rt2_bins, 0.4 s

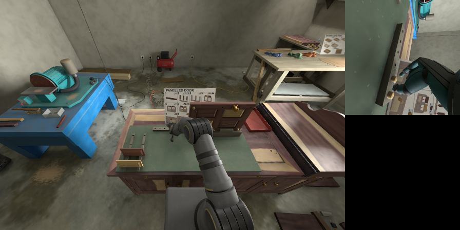R 634 149 59, 47 -42 -77, 67 74 0, 15, tips 12 20 105, 13 59 105, 6 37 62. Base. Head 0 45. Camera 22 159 806, 71 0 -71, 0 -100 0

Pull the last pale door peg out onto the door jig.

0 111 123 165 170 106 86 206 128 128 128 128 128 128 128 128 128 128 128 128 128 128
